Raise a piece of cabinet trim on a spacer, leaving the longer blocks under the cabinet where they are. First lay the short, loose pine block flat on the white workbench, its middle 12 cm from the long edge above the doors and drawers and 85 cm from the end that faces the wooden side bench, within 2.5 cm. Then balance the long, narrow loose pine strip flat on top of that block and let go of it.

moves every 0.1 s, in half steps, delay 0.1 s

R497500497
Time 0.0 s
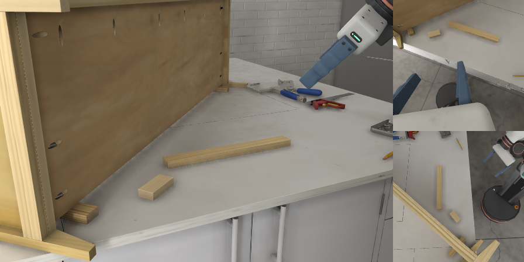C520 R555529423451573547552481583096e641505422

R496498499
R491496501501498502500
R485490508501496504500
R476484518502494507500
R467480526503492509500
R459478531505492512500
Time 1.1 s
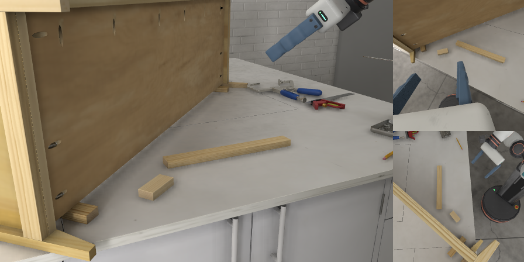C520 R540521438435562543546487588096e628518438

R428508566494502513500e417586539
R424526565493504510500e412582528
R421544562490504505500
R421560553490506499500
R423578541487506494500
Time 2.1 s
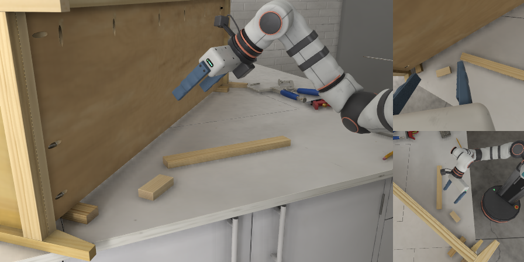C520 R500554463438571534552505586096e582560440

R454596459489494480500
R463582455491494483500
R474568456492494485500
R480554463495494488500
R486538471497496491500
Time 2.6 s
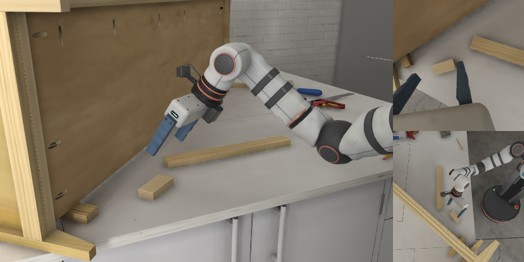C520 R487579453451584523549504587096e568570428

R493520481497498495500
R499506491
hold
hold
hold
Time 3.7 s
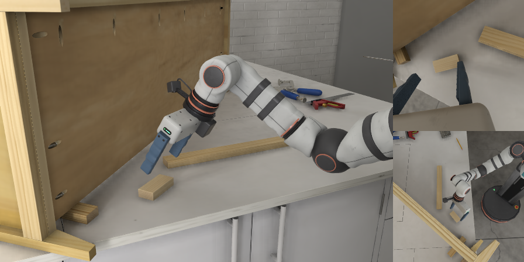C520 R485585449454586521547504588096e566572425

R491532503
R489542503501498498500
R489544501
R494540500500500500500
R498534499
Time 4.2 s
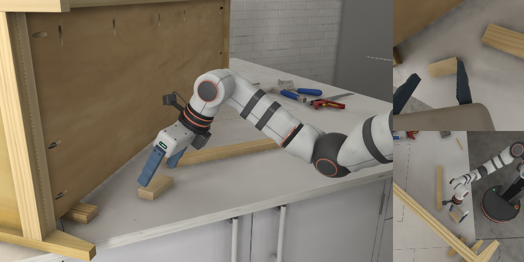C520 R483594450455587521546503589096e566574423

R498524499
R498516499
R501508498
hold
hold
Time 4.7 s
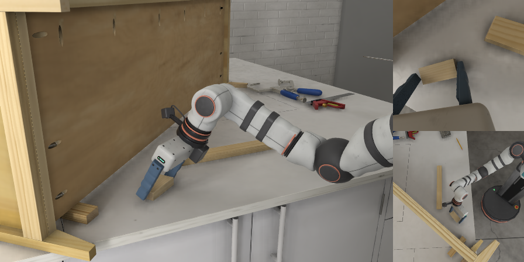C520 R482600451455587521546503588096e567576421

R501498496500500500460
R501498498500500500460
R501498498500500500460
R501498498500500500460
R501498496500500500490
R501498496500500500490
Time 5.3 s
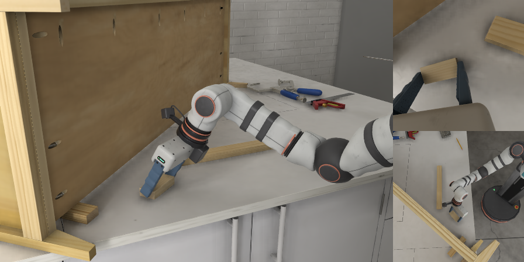C520 R482600451455587520546503588082e567576421

R502496499500500500490
R504480499
R507464498
R509458499
R506460500
R504476499
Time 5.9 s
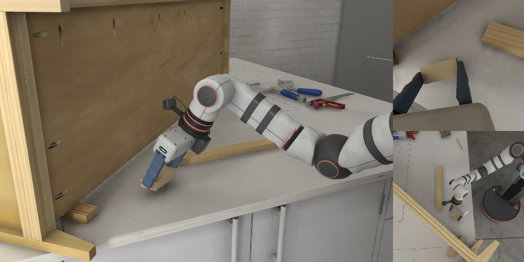C520 R483594451455587520546504589082e566574423

hold
R501498496
hold
R505498497
R526496504502508501500
R553492512502518501500
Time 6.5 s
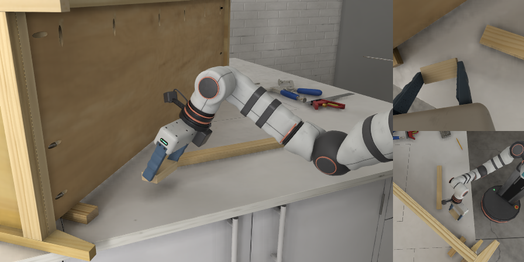C520 R484591451455587520546503588082e566573424

R578492518499526502500
R594494522500530500500
R603498525500534500500
R606500524500536500500
R606502524501534498500
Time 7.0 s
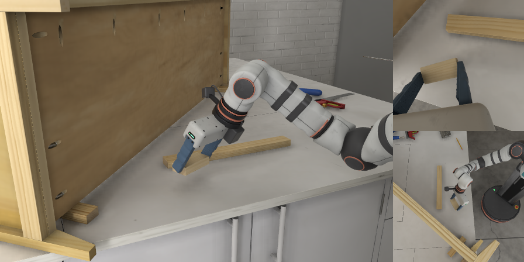C520 R505590457460586531567504574082e586573433

R602504523501532498500
R590510521499530498500
R574520516498526499500
R548532508500516500500
R525538501500508500500
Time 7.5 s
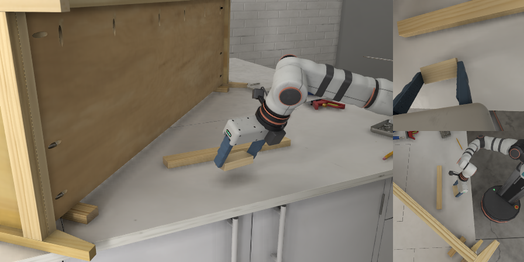C520 R531593463471586542585504552082e612551443

R510532501
R502524501500500500514
R500512500500500500500
R499502498
hold
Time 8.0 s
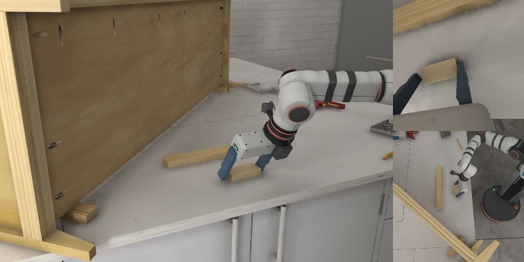C520 R534600464472586543587504549096e615546444

hold
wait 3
R498500499
hold
hold
R499500498
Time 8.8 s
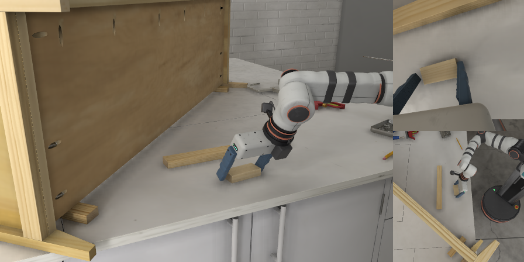C520 R534600464472586543587504549096e615547444

hold
R499496498
R502480501496506499500
R505462506492512500500
R504452507487518500500
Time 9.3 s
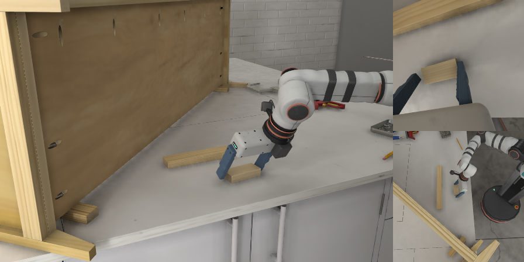C520 R534599464473587542588504547096e615547444

R501454509481522500500
R500464508478524504500
R497476510477526508500
R497484510477526508500
R497490510477526508500
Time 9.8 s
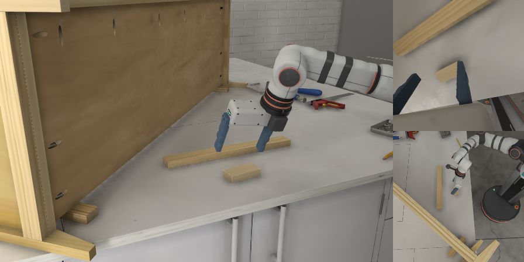C520 R535588467478593530595514526096e611548444

R495492509477528506500
R495494511477526506500
R495496511477526506500
R497496511477528506500
R495498511477528506500
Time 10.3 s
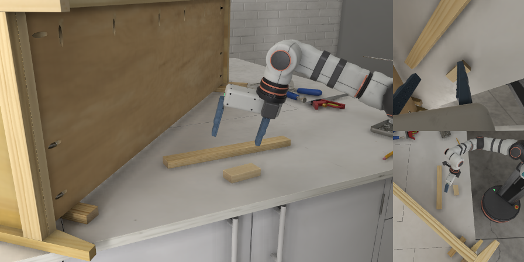C520 R534586470478597513597523497096e606553444

R495498511478526504500
R495498511480526504500
R495498511479526506500
R495498511477526506500
R495498511477526506500
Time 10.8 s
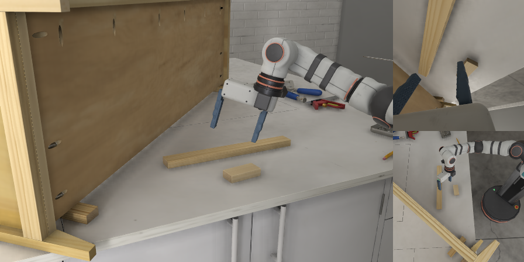C520 R532586474474597498591524466096e600556444

R493498510477526506500
R493496510477528506500
R495496511477528506500
R495496511477526506500
R495496511480524504500
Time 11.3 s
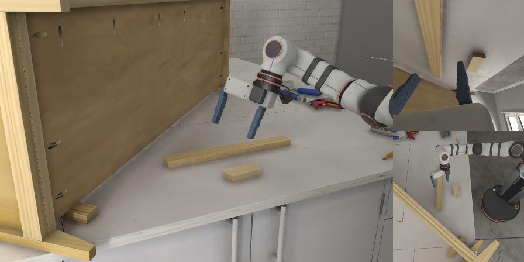C520 R530585478466593483577517439096e594555444

R493498510482522503500
R494498506484518504500
R496496505486516504500
R499496504491512501500
R499498502496508501500
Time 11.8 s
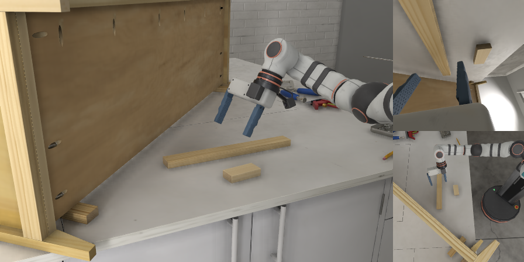C520 R529585481459587474563507422096e590553444

R500500500498504501500
R501498498
hold
hold
hold
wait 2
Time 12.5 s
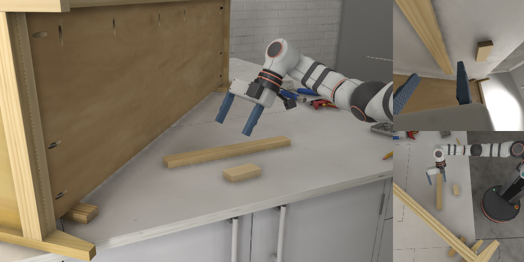C520 R528585482457586474560505420096e589553444

R503498497
R504498495
hold
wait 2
R495510503500508500500
R488524507500518500500
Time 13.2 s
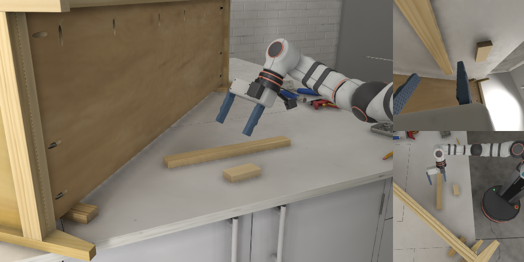C520 R529584482457586474560505420096e590553444

R484534510500522500500
R482540511500522500500
R483544509500518500500
R487542509502514501500
R492534506
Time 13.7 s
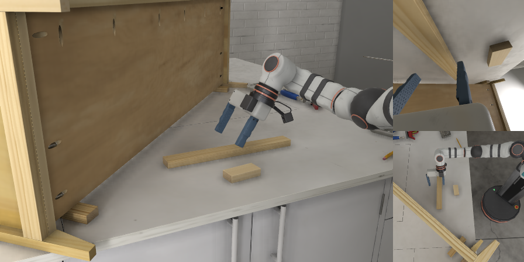C520 R524594485453586481544504410096e589557442

R495524503500502500500
hold
R501500498
hold
R501498496502500501460
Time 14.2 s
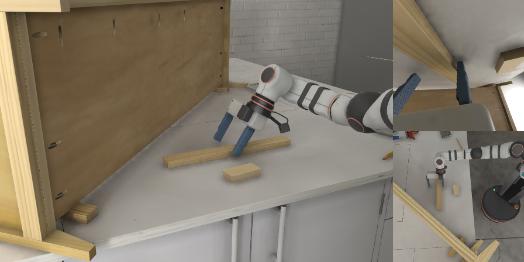C520 R523600486453586483541504409096e587558442

R501498496502500501460
R501498496500500500460
R501498496500500500460
R501498496500500500460
R501498498500500500460
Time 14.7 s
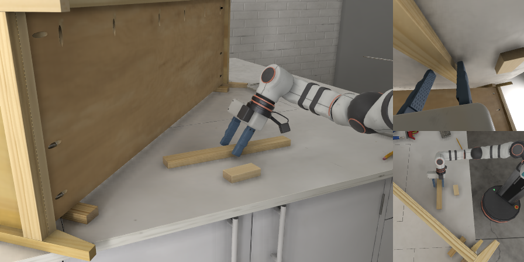C520 R523600486453586483541505409056e588558442

R501498498500500500460
R501500496500500500461
R501496496
R500482494
R500466492
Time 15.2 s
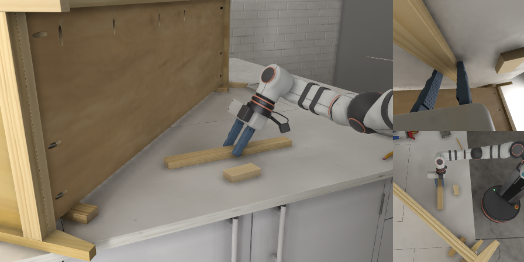C520 R523600486453586483541505409038e588558442

R501456490
R503458490
R502474492
hold
hold
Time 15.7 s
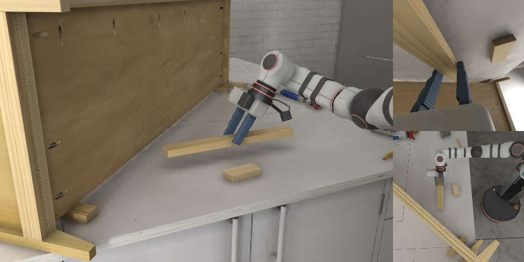C520 R523591485453586483541505409038e589556443

R501498498
hold
R502496492
R504488472500496500500
R508480446500492500500
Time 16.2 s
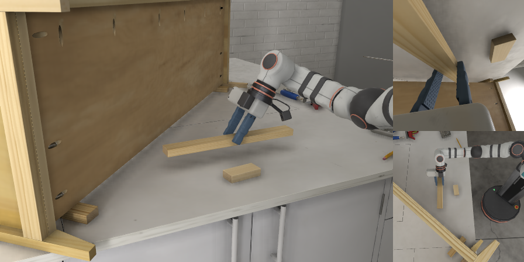C520 R523591484453586483541505409038e590556443

R514480421500488500500
R516486405498484499500
R515496404498482499500
R514506414498484499500
R512518435496488499500
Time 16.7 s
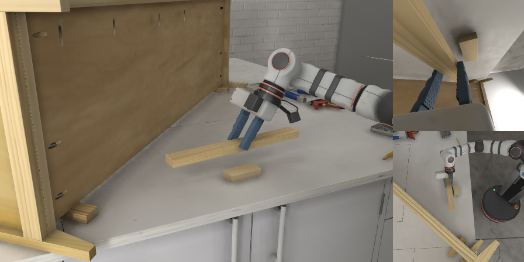C520 R526588464455587479551506414038e605557443

R507528456
R503528478499496502500
R501522490
R501512496500500500500
hold
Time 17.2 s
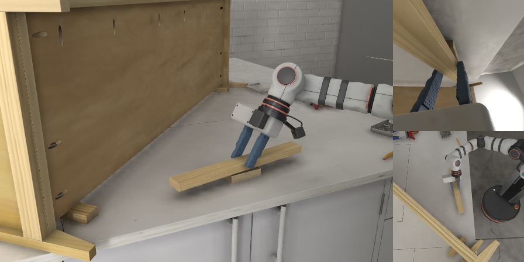C520 R527595454457586474557504418038e611555442

hold
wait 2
R499498498
R498498499
hold
hold
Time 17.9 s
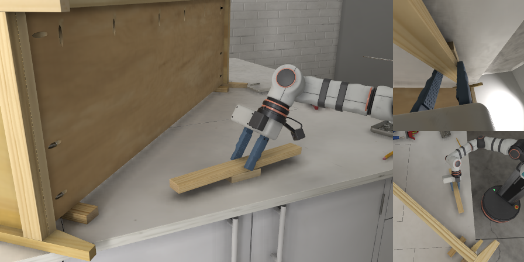C520 R527595454457587475557504418038e611556442

hold
R499498496500500500540
R499498496500500500540
R501498498500500500540
R501500498500500500540
R501500498500500500520
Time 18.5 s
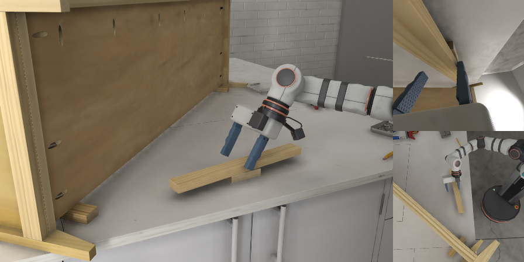C520 R527595454457586474557504418078e611556442

hold
hold
hold
R501490496
R504474493501500498500
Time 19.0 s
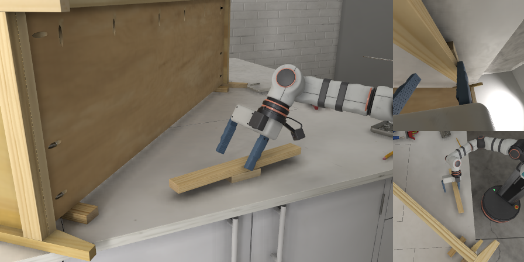C520 R527595454457586474557504418096e611556442

R507454492501498498500
R506436494499498496500
R507428496497498495500
R507428496497498495500
R507434496
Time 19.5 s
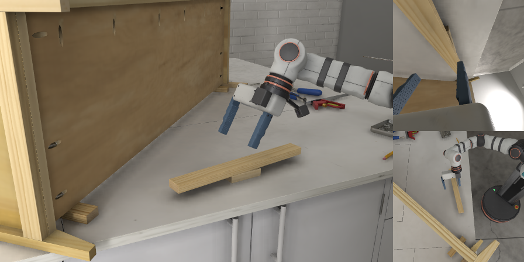C520 R529580453460588473558501418096e610551444

R507444496501498498500
R508456494
R506468495
R503480497
hold
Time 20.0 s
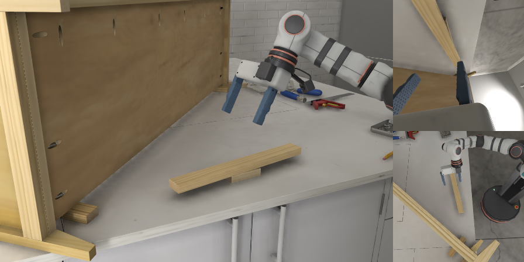C520 R531567453461588473558501419096e606549445

hold
R501500498
hold
hold
hold
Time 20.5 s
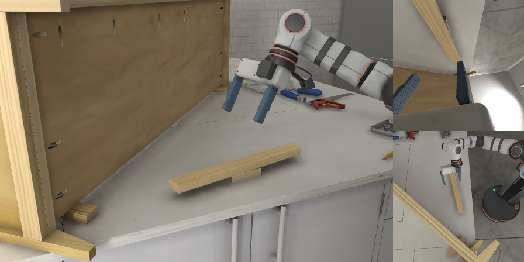C520 R531567453461588473559501419096e606549445

hold
hold
hold
hold
hold
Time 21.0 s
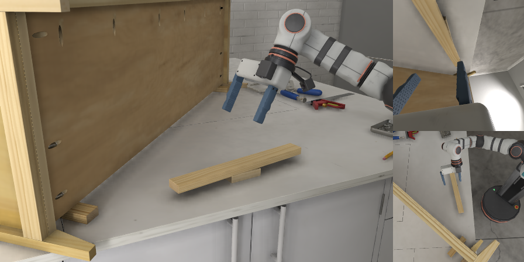C520 R531567453461588473559501419096e606549445

done
